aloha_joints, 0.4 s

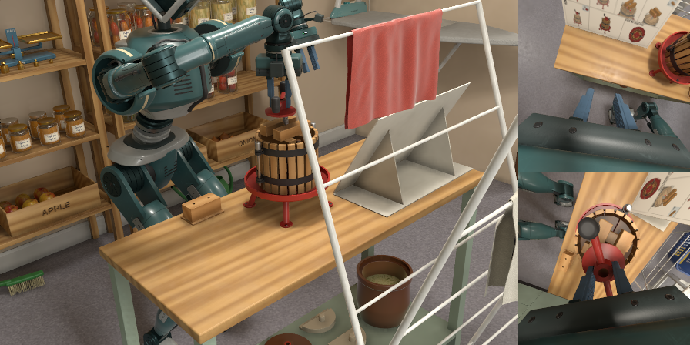R joints 110 24 -88 85 -72 102 -49, 469 -85 306, -1 0 -100, 93 38 -1, 30. L joints 113 89 -81 135 -80 91 32, 345 316 284, 40 -11 -91, -27 -96 0, 36. Torso joints 319. Base. Camera 1204 -1293 768, -51 75 -42, 84 54 -5
[1.968, 1.561, -1.418, 2.356, -1.399, 1.585, 0.557, 0.33, 1.924, 0.421, -1.527, 1.491, -1.256, 1.784, -0.850, 0.28, 0.319, 0.000, 0.000, 0.000]

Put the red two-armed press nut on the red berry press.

[1.968, 1.562, -1.418, 2.357, -1.399, 1.584, 0.557, 0.33, 1.922, 0.384, -1.517, 1.477, -1.248, 1.780, -0.841, 0.00, 0.320, 0.000, 0.000, 0.000]
